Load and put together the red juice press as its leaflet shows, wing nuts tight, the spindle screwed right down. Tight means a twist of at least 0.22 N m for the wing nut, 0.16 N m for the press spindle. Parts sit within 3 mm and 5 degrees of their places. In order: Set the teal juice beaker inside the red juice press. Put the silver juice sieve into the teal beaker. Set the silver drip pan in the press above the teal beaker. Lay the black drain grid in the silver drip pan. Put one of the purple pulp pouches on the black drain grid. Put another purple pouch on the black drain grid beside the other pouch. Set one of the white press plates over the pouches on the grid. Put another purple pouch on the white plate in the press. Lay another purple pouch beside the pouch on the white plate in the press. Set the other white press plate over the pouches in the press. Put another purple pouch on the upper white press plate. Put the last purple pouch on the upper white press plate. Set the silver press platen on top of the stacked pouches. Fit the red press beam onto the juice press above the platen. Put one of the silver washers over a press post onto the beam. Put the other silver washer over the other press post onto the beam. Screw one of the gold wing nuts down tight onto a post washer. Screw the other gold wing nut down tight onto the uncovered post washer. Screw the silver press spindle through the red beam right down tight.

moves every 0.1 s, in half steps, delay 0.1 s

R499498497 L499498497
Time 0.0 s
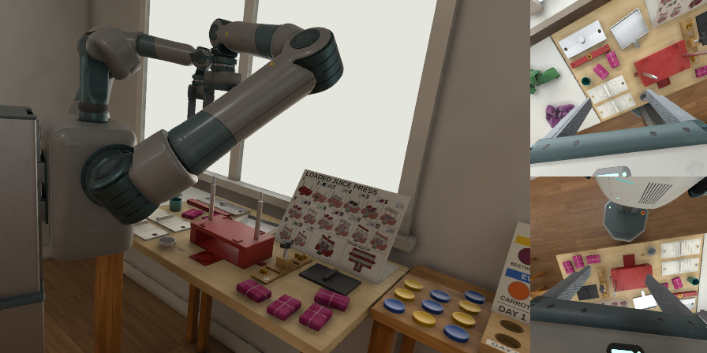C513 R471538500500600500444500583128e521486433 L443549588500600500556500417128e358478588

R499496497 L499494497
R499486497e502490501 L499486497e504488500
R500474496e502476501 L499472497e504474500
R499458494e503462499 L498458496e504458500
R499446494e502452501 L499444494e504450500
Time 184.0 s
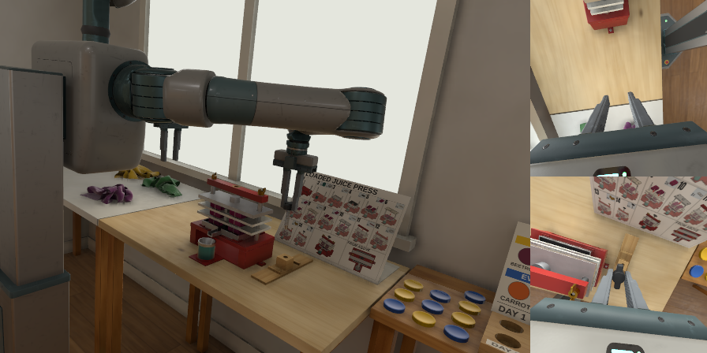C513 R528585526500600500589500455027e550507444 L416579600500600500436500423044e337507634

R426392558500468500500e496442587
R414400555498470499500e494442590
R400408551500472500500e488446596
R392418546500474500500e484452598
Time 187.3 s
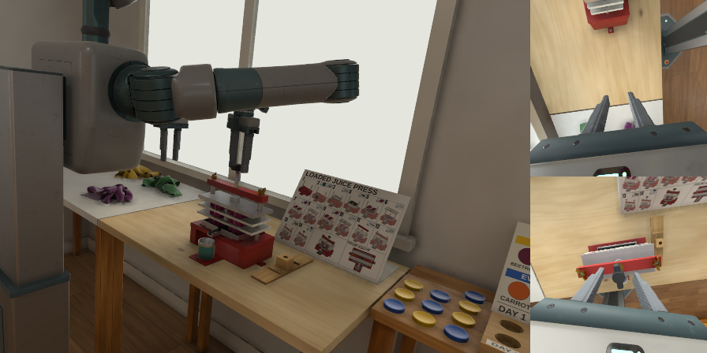C513 R486568544500600500555500416068e544492482 L416579601500600500436500423044e337507634

R446500492500480500500e485490540
R412500505500474500500
R398500524500470500500
R429500555500470500500
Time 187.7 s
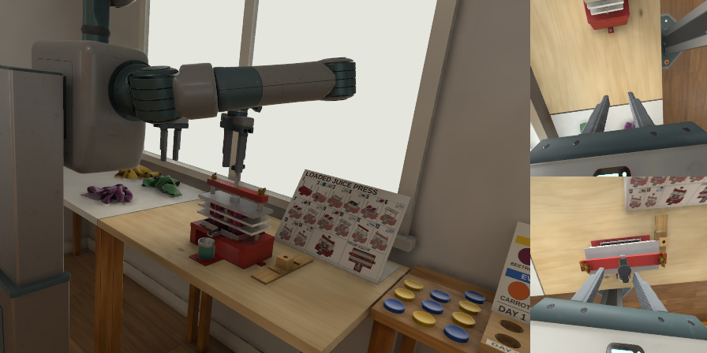C513 R479568543500600500561500421068e542490488 L416579600500600500436500423044e337507634

R476500577500470500500
R529500579500470500500
R564500563502470501500
R581502525502470501500e521514462
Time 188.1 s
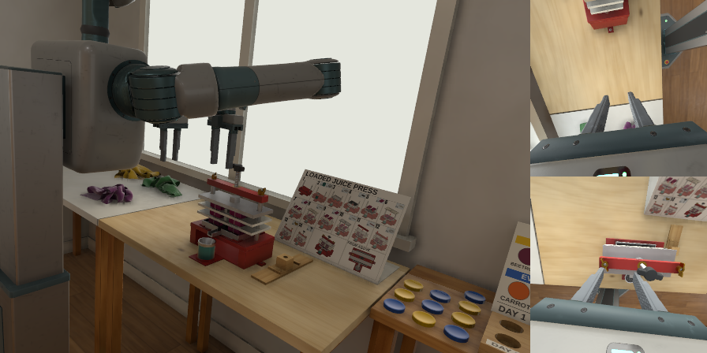C513 R472569554500600499574499433068e536491500 L415579601500600500436500423044e337507634

R583502483502470501500
R558500437503470499500
R524500404501468498500
R479500390501468498500
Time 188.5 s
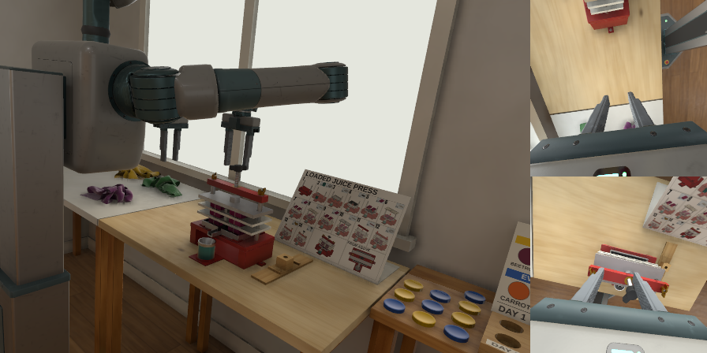C513 R484569555499600500584500446068e541493492 L415579601500600500436500423044e337507634

R444500397500470500500
R417500432498470499500
R410500475497470501500e474490564
R424500528497470501500e462492587
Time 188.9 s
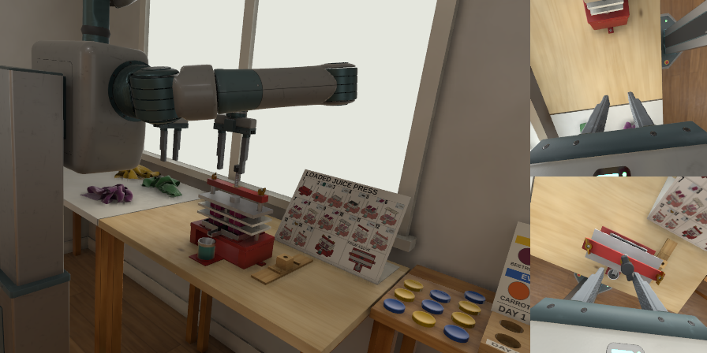C513 R478569539500600501592500462068e543493485 L416579600500600500436500423044e337507634

R450500565499470502500e465498579
R488500587500470500500
R524500586500470500500
R562500555502470501500
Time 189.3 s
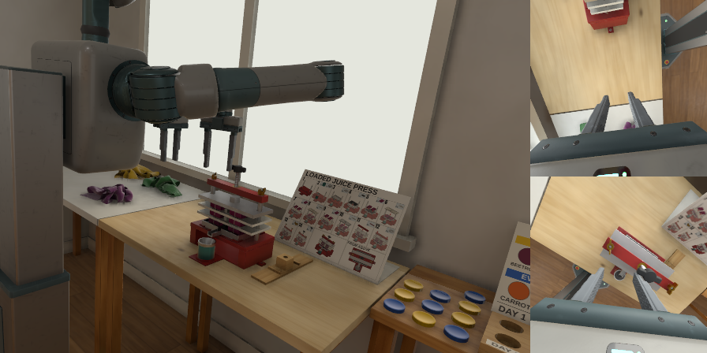C513 R469570547500600499598500479068e538492498 L415579601500600500436500423044e337507634

R584500512502470501500
R576500460502470501500
R554500425503470499500
R527500430501478498500
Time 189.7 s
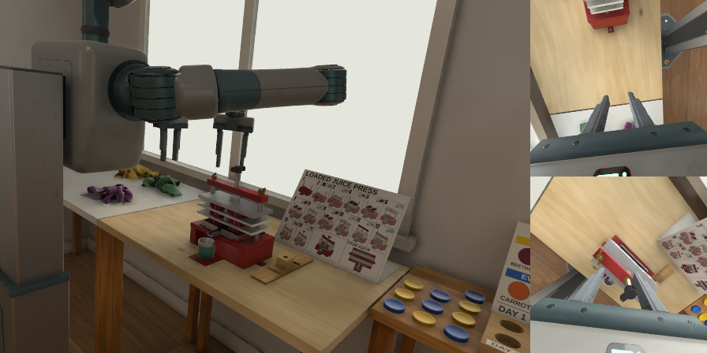C513 R480570552499600499600500496068e540495493 L415579601500600500436500423044e337507634

hold
hold
hold
hold
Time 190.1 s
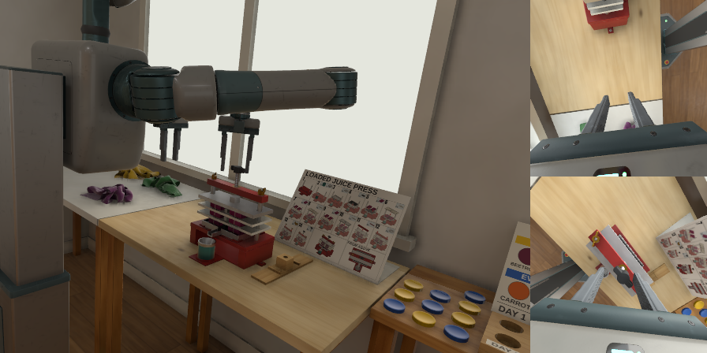C513 R483570543500600500600500506068e544496485 L416579600500600500436500423044e337507634

hold
hold
hold
R499498494
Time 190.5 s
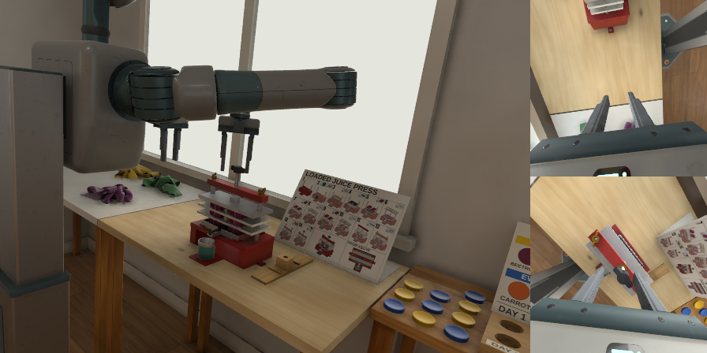C513 R483570544500600500600500505068e544496485 L416579601500600500436500423044e337507634

hold
hold
hold
R499500471500492500500
